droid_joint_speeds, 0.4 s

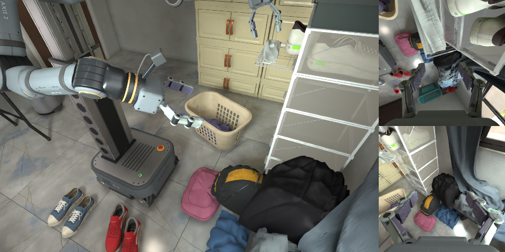R joints 8 29 97 67 -55 141, 616 -237 1019, 68 53 -50, 59 -81 -5, 106. L joints 37 15 74 25 -90 82, 665 286 1005, 37 -18 -91, 92 -7 39, 78. Torso joints 810. Camera 801 -596 1348, -36 62 -70, 89 45 -7

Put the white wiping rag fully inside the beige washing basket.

[0.00, 0.00, 0.00, 0.00, 0.00, 0.00, 0.00, -0.20, 0.03, 0.06, -0.25, 0.40, -0.92, 0.36, 0.000]
